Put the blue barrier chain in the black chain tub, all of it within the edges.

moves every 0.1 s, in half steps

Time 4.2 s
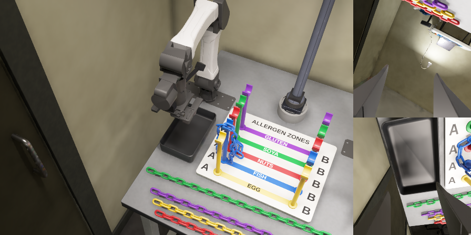C553 R494765453502600502588499453075 L613769361431516429572530437075

hold
R503498496497492499500
R505496491493482499494
R510492484486464498500
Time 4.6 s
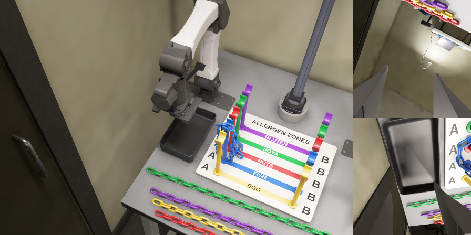C553 R494765453503600501589498454069 L613769361431516429572530437075

R516488474479444497496
R521484465470428497500
R524480459464418495497
R525476456460414495500
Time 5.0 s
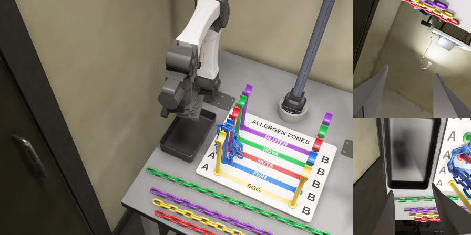C553 R496764450505600494598494480062 L613769361431516429572530437075

R525476456460412495496
R526478454460410495500
R525476452460410495496
R525476452460408495500
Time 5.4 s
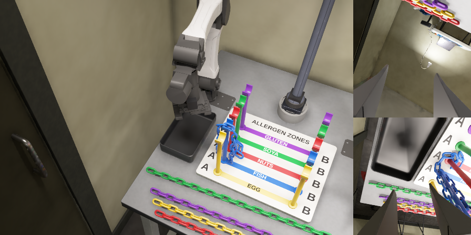C553 R499762446511598484599491513054 L613769361431516429572530437075

R527474451457408494496
R527472451457408494500
R529470450455406495496
R531468449455406495500
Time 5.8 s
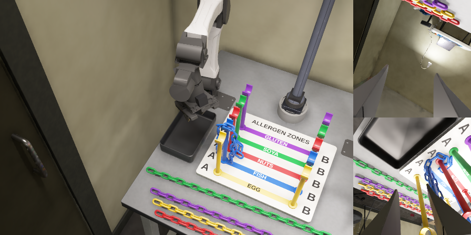C553 R502760442523595477585493553046 L613769361431516429572530437075

R533466448454406496500
R530466452455414495500
R526468458460426495500
R522470467470444497500
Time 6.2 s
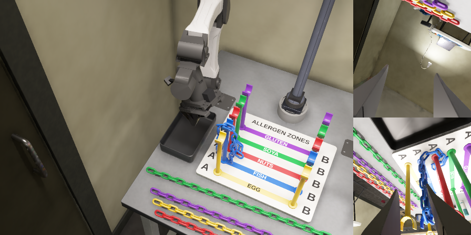C553 R505758437533590472561501579046 L613769361431516429572530437075

R518474478477460498500
hold
R512484492490484498500
R511486495494490496496
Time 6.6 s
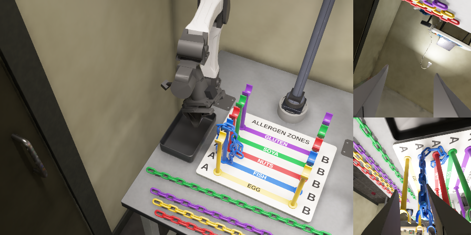C553 R506757435536589471553506585046 L613769361431516429572530437075

R523490493
R543496488498494492491
R566502481501496488500
R583510473503500488500
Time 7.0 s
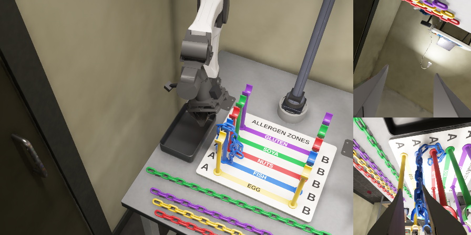C553 R510757434539588473549505587033 L613769361431516429572530437075

R580514468503504488500
R569518468
R548520474
R529518481504508494497
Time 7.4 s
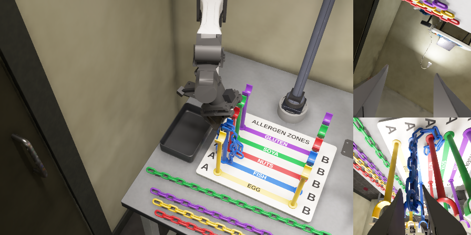C553 R519758431542587473549504587033 L613769361431516429572530437075

hold
R508512494505506496470
hold
hold
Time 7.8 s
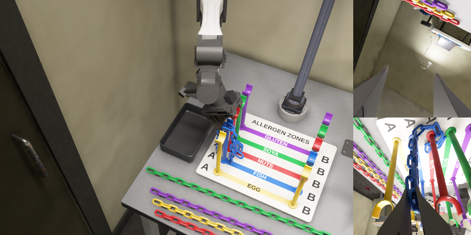C553 R520758430542586472551504586014 L613769361431516429572530437075

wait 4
R504492498499502498500
R503470496492502502500
R501432497484502508500
R498390496474504515500
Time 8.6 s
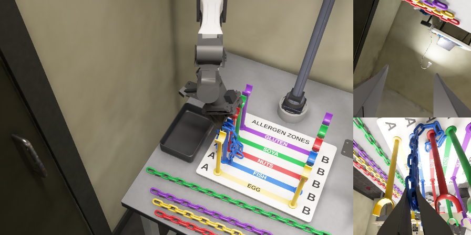C553 R520756429541586470551505586014 L613769361431516429572530437075

R496350497463506520500
R493326504458508523500
R491318509453510523500
R491322513451512522500
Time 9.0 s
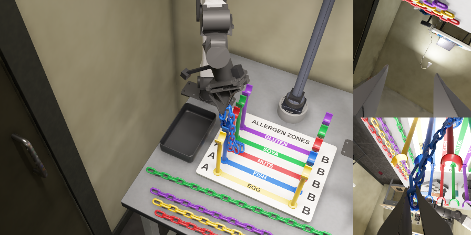C553 R520732426534580451550529582014 L613769361431516429572530437075

R492332515449514518500
R490344516450516516500
R478356520451520513500
R461368526454528511500
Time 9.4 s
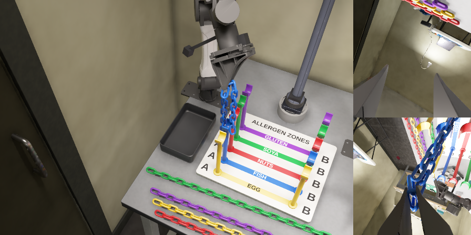C553 R520710427527567431551551570014 L613769361431516429572530437075

R440388536461536510500
R418406547467544510500
R407428555473550509500
R398446564479556508500
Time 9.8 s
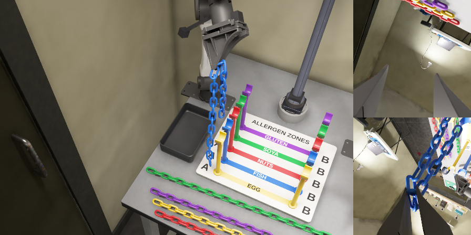C553 R511698431512556418558563551014 L613769361431516429572530437075

R399462576486556507500
R408474585487556506500
R415480595489554505500
R423486602489554505500
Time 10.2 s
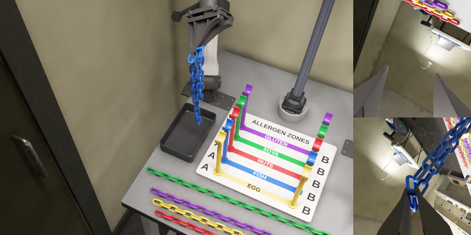C553 R498693441490550414566568532014 L613769361431516429572530437075

R433496595493550504500
R445506578496542502500
R462510550500530500500
R477510529502520499500
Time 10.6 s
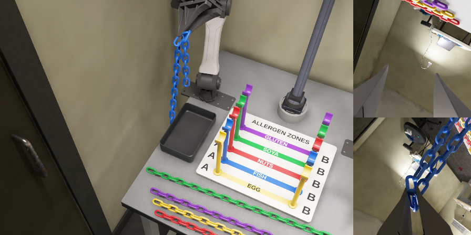C553 R491693452473546416569570516014 L613769361431516429572530437075

hold
hold
hold
hold
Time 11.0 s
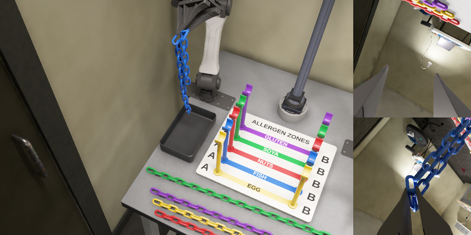C553 R491693453471546416570570515014 L613769361431516429572530437075

hold
hold
hold
hold
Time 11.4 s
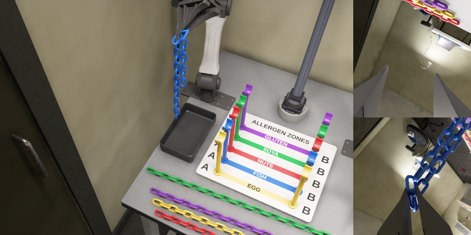C553 R491693453471546416570570515014 L613769361431516429572530437075

hold
hold
hold
hold
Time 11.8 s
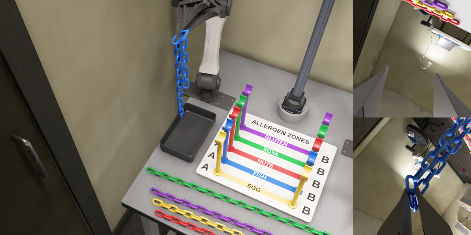C553 R491693453471546416570570515014 L613769361431516429572530437075

hold
hold
hold
hold
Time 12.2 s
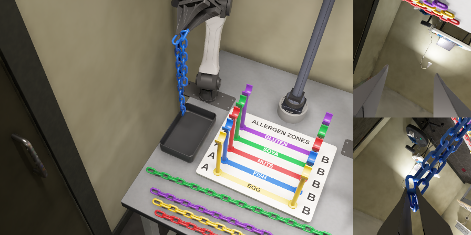C553 R491693453471546416570570515014 L613769361431516429572530437075

hold
hold
hold
hold
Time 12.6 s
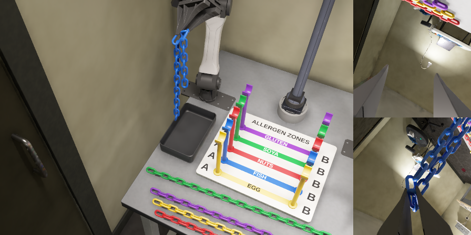C553 R491693453471546416570570515014 L613769361431516429572530437075

hold
hold
hold
hold
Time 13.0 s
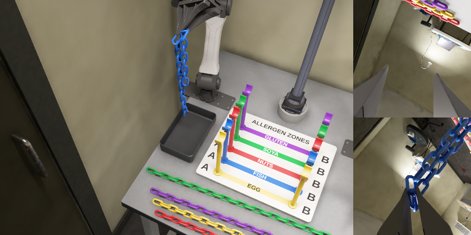C553 R491693453471546416570570515014 L613769361431516429572530437075

hold
hold
hold
hold
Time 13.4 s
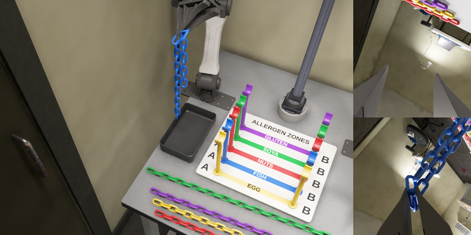C553 R491693453471546416570570515014 L613769361431516429572530437075

hold
hold
hold
hold
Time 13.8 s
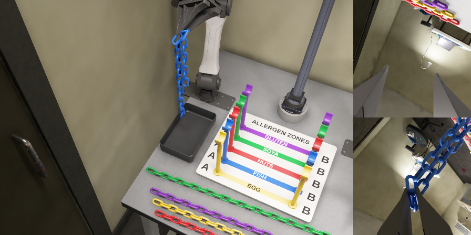C553 R491693453471546416570570515014 L613769361431516429572530437075

hold
hold
hold
hold
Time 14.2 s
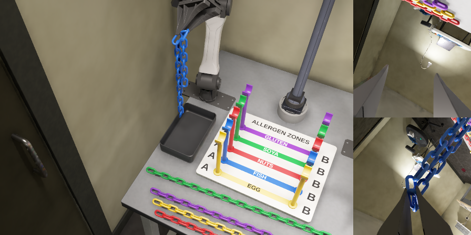C553 R491693453471546416570570515014 L613769361431516429572530437075

hold
hold
hold
hold
